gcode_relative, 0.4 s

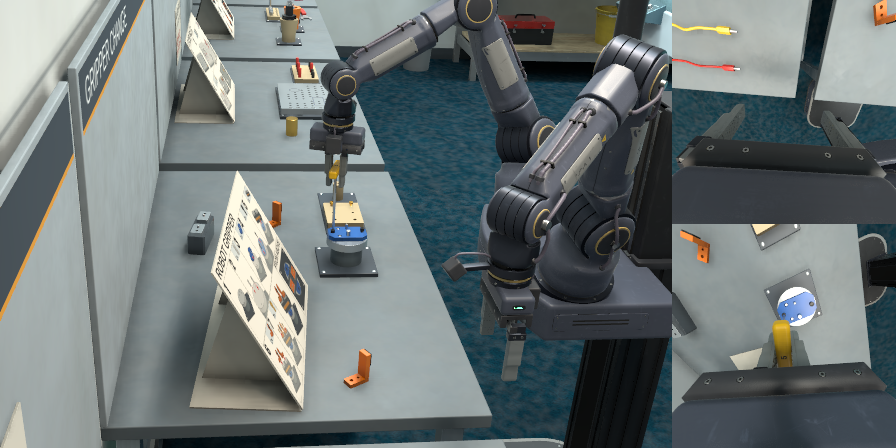R 497 -148 206, 0 -1 -100, -95 31 0, 17. L 321 502 207, 0 0 -100, 0 -100 0, 110. Base. Camera 714 1537 921, -12 -89 -43, -99 11 5

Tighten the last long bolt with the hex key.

T1 G91 G1 X-6.8 Y0.3 Z24.2 A0.1 B-0.3 C28.3 S0.3
